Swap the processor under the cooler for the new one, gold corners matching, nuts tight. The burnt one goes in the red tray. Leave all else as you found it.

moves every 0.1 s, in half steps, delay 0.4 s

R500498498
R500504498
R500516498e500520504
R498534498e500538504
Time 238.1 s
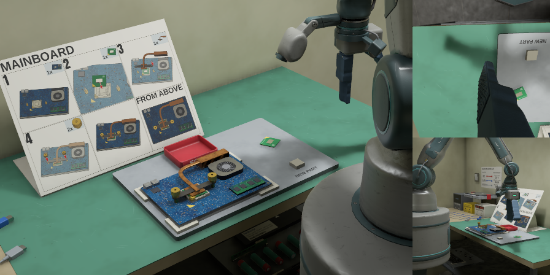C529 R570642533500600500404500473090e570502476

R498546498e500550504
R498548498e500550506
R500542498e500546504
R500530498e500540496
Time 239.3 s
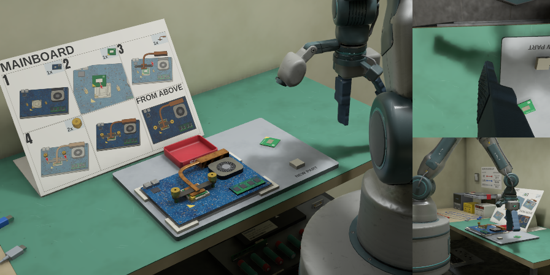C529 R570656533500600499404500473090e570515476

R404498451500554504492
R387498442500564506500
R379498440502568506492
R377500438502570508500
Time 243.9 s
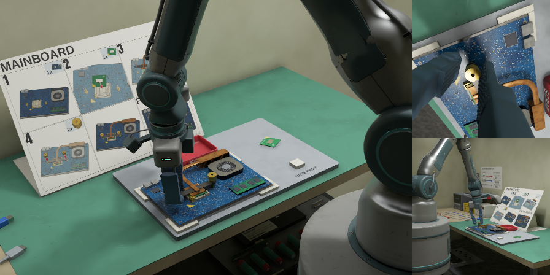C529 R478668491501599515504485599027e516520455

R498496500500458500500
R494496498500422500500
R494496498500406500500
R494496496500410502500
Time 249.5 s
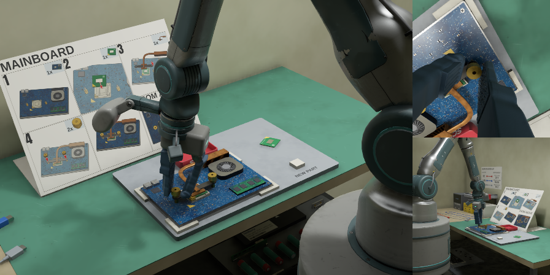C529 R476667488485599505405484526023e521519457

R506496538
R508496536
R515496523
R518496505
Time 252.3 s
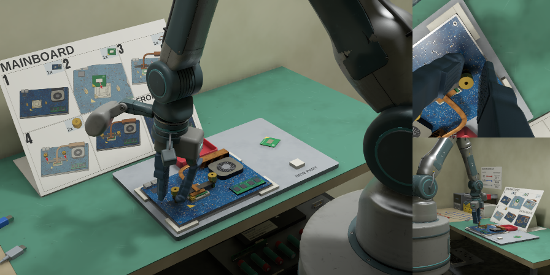C529 R474667486486599504405485526024e519519456

R516500497
hold
hold
R503496482
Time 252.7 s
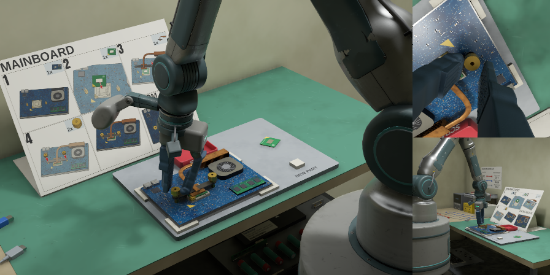C529 R476667493485599504405485526023e521520460

R497496470
R495498474
R497498488500500500478
hold
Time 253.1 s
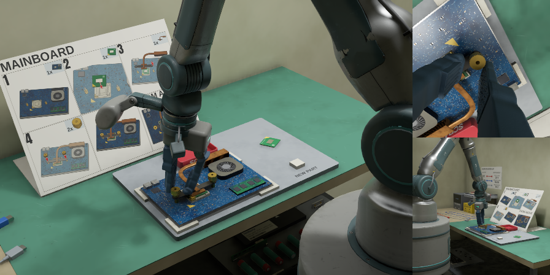C529 R477667493485599504405484526023e522519460

R500498500
hold
R498498500500494500500
R498498496500462500500
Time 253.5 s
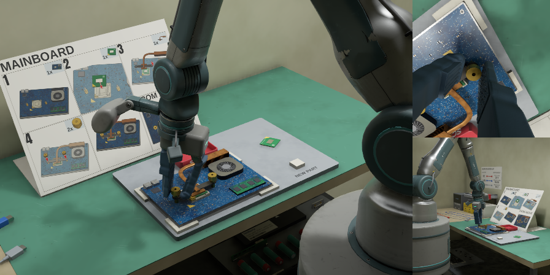C529 R476667489485599505405484526023e521519458

R498498494500428500500
R500498492500406500500
R502498490500392500500
R502498490500380500500
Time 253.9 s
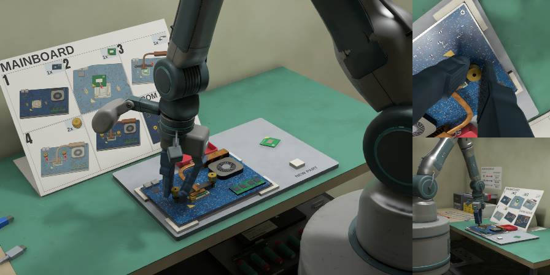C529 R476667489485599504404485525016e521519458

R504498490500374500500
R506498490500374502500
R508498492500374502500
R508498494502374502500
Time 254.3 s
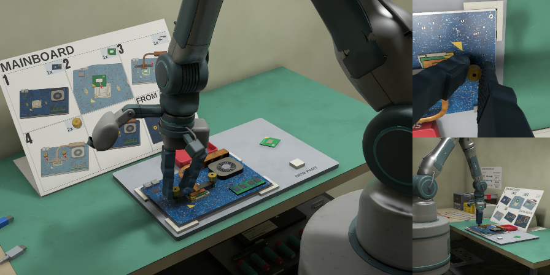C529 R476667487486599495407485466016e521520460

R510498497502374500500
R510498498500374500500
R510498500500374500500
R508498502500374500500
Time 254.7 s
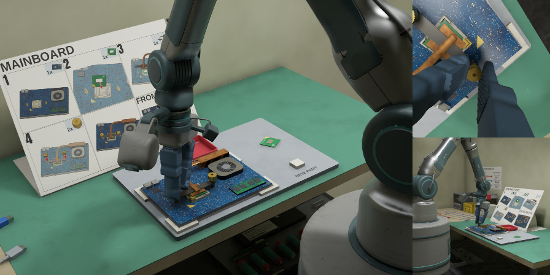C529 R478667486495599485468484407016e519522462

R508498504500374500500
R506498504502374500500
R504498506502372500500
R502498506500372500500
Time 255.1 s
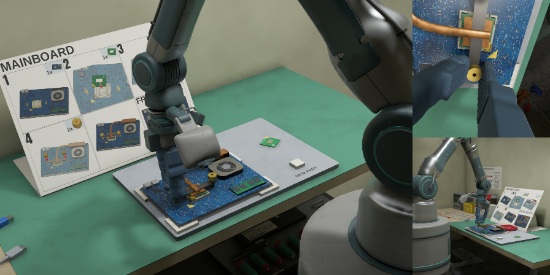C529 R480667487508599487552484416016e516524462

R500498506500374500500
R498498506500374500500
R496498506500374500500
R496496504500392500500
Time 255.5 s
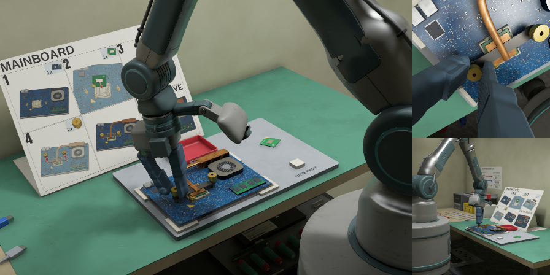C529 R481667488516599498598484488016e514524458

R498494500500438500500
R502492498
hold
hold
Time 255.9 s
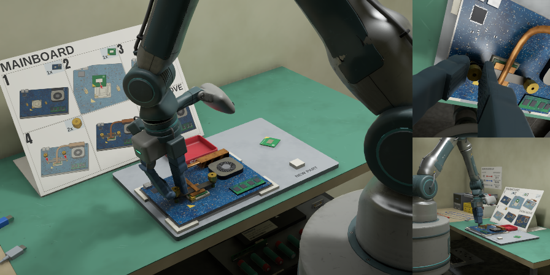C529 R480667490512599511571484569016e514522456

R502496498
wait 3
R502496498500500500510
R504494498500500500509
R504492498
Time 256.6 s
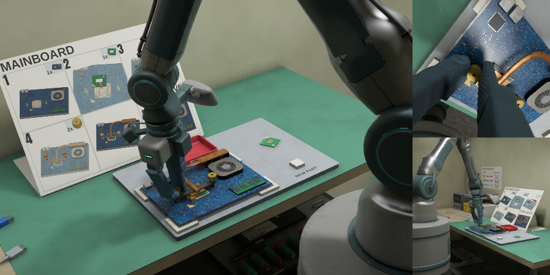C529 R480667491508599513550484585016e515521455

R502492498
R502496498500510502500
R506502496500554502500
R512504495500598500500
R512504491500620498500
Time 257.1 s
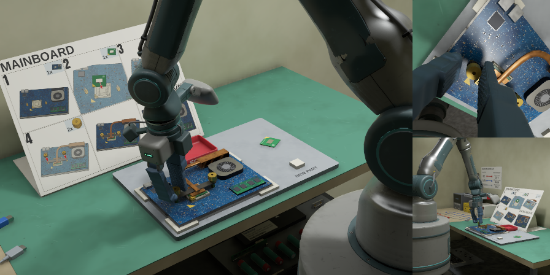C529 R480666491508599513550484585025e515521455

R509500488500624500500
R505498484500626500500
R503496484498626500500
R499498484498624500500
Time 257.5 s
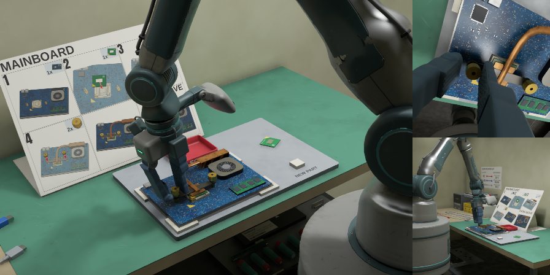C529 R481667490512599510576485563025e515522456

R495498486498624500500
R493498488498624500500
R490496492498624502500
R488496493500624502500
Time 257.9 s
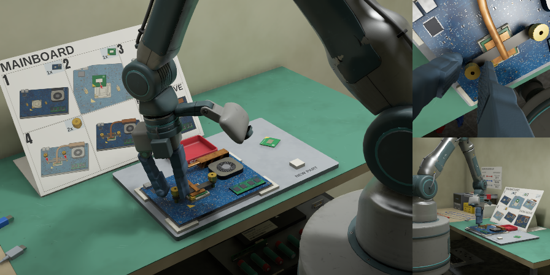C529 R481667487515599495594485469025e514523459

R488496495498624502500
R486498499498624502500
R488498503498624502500
R490496505500624500500
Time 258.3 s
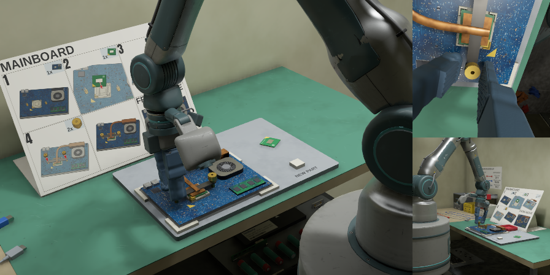C529 R479667485506599486534485407025e516524461

R492496508500624500500
R494496510500624502500
R497498512500622502500
R502498510500612502500
